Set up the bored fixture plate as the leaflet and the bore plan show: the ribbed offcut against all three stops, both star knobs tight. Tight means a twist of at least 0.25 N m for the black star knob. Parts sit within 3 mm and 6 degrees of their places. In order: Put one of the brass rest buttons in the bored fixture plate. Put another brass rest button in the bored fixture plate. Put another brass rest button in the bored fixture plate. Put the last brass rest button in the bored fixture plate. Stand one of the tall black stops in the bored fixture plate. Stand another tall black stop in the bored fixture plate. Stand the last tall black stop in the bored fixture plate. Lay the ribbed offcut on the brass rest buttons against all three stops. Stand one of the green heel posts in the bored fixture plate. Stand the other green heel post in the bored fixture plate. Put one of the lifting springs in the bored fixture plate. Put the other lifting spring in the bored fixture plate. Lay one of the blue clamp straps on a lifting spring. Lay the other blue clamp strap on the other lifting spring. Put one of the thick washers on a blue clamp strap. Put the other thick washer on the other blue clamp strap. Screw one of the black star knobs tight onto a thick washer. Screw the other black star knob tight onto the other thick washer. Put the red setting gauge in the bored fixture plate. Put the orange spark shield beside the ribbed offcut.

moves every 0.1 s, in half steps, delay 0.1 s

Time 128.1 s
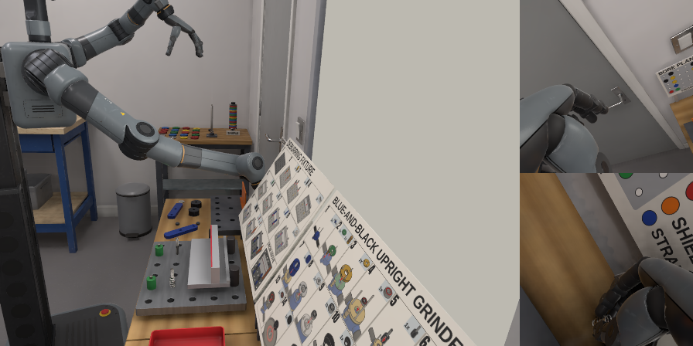C519 R515641531493596473591517537005t517536623i524557624m506558625r487541558e418568498 L430511607500600500409500458096t517513622i529394623m506393625r482393621e352493660

R484412502500506500500e500486442
R458406506500516500500e489492437
R430412509500526502500r500501499
R404438503500538502500
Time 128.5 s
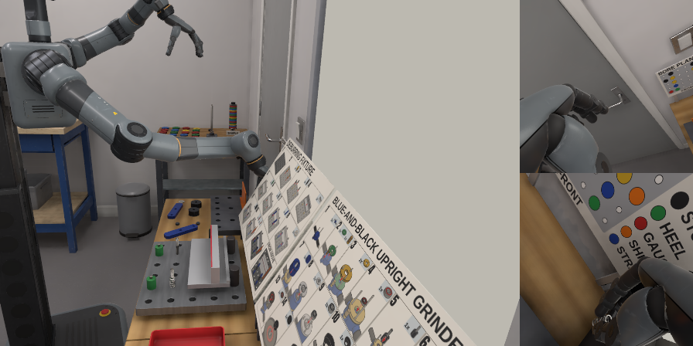C519 R509623532491596474594517530005t517536623i524557624m506558625r487542557e417566486 L430510607500600500409500458096t517513622i529394623m506393625r482393621e352493660

R387468491500548502500
R386492464500554502500
R396500437499556502500
R408506418499556502500
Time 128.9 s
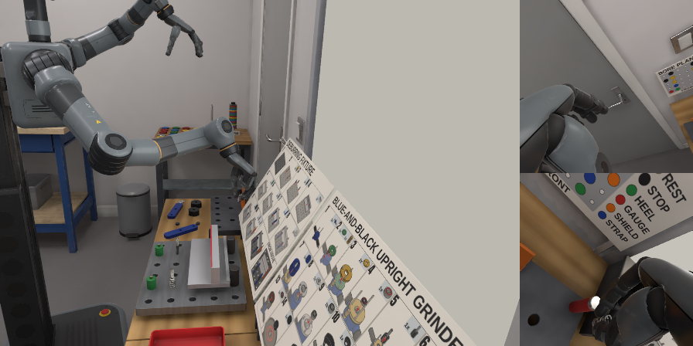C519 R486617528483596479599516495005t517536623i524557624m506558625r486543556e408571474 L430511607500600499409499458096t517513622i529394623m506393625r482393621e352493660

R415510408499554502500e437514443
R422512400499552502500e434508442
R429510394499552502500
R432508391499550502500
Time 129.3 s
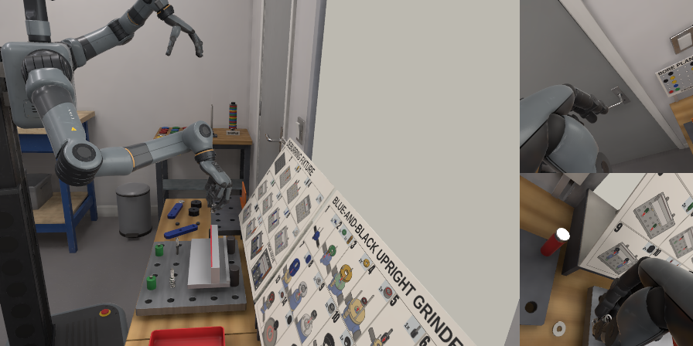C519 R468619508476596488589517458005t517536623i524557624m506558625r486543556e393575462 L430511607500600500409500458096t517513622i529394623m506393625r482393621e352493660

R434506391498548500500
R437500396498546500500
R444498407499540502500
R460510430499530502500e454494478
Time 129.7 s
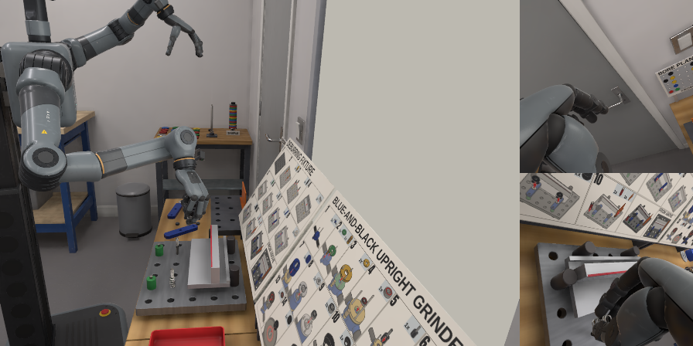C519 R452619484473596498567518428005t517536623i524557624m506558625r486543556e373575451 L430510607500600500409500458096t517513622i529394623m506393625r482393621e352493660

R474520455498520500500
R488516478498510500500
hold
hold
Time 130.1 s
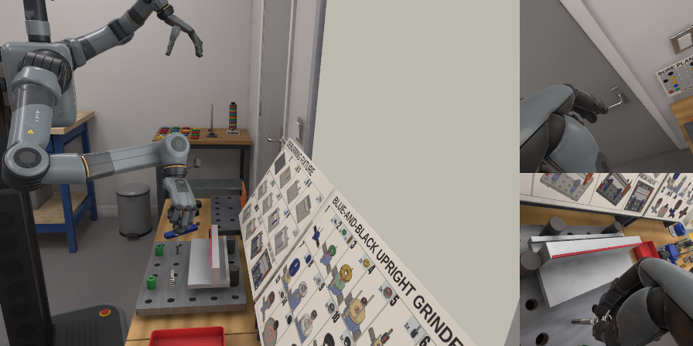C519 R449622478472596500560517422005t517536623i524557624m506558625r486543556e369574449 L430511607500600500409500458096t517513622i529394623m506393625r482393621e352493660

hold
hold
R498504499
R498508499t500509497
R500512500
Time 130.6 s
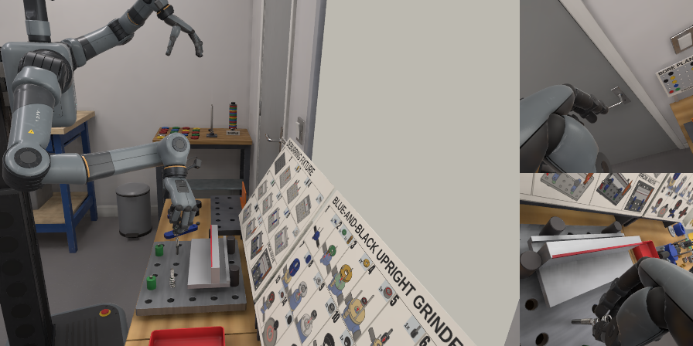C519 R449623478472596500560517422005t517536623i524557624m506558625r486543556e369574449 L430511607500600500409500458096t517513622i529394623m506393625r482393621e352493660

R500510500
R500510500
R500510500
R500498500
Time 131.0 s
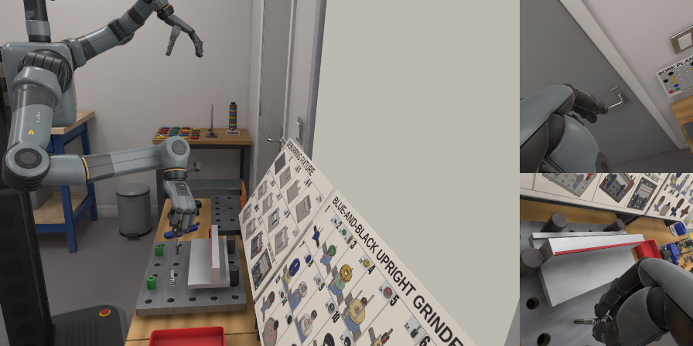C519 R449625478472596500560517422005t517535623i524556624m506557624r486543556e369575450 L430511607500600500409500458096t517513622i529394623m506393625r482393621e352493660

hold
hold
hold
R498500500
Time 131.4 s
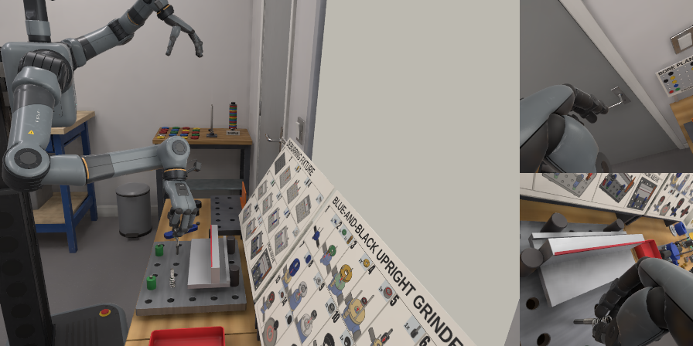C519 R449625477472596500560517422005t516535623i524556624m506557624r486543556e369575450 L430511607500600500409500458096t517513622i529394623m506393625r482393621e352493660

hold
hold
R500492500
R500484500
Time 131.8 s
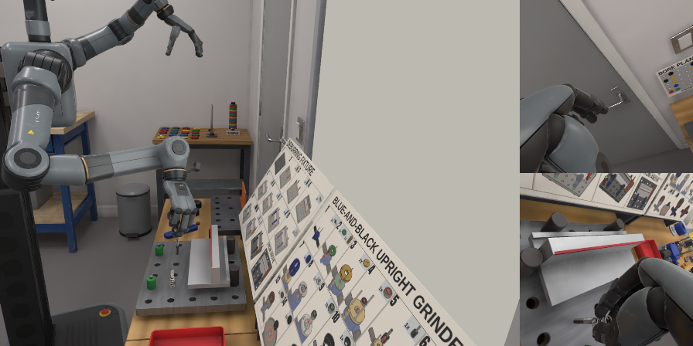C519 R449625478472596500560517422005t516535623i524556624m506557624r486543556e369575450 L430510607500600500409500458096t517513622i529394623m506393625r482393621e352493660

R500486500
hold
hold
hold
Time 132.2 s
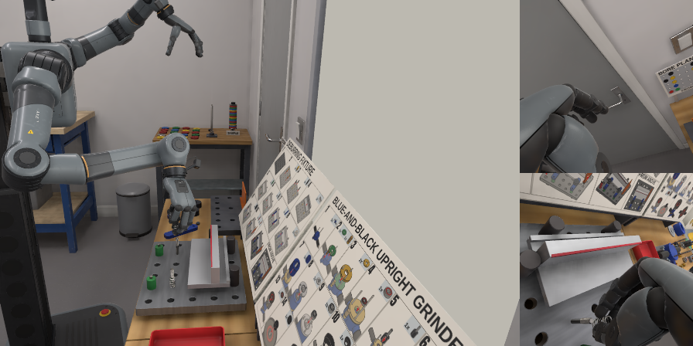C519 R449622478472596500560517422005t516535623i524556624m506557624r486543556e369575449 L430511607500600500409500458096t517513622i529394623m506393625r482393621e352493660

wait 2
R500502500
R502506500
R502510500
R500510500
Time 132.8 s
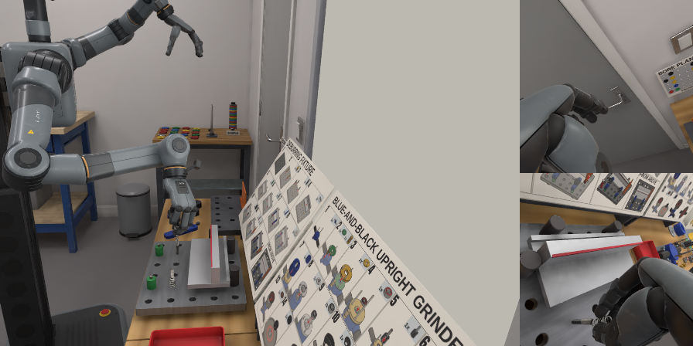C519 R449623477472596500560517422005t516535623i524556624m506557624r486543556e369575450 L430510607500600500409500458096t517513622i529394623m506393625r482393621e352493660

R500510500
R500510500
R500510500
R500500500
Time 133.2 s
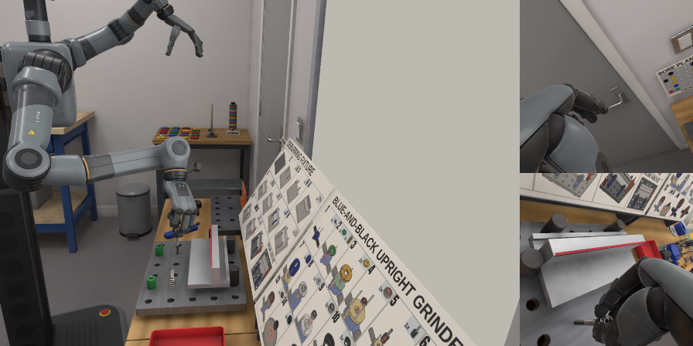C519 R449625478472596500560517422005t516535623i524555624m506557624r486543556e369575450 L430510607500600500409500458096t517513622i529394623m506393625r482393621e352493660

R500498500
hold
hold
hold
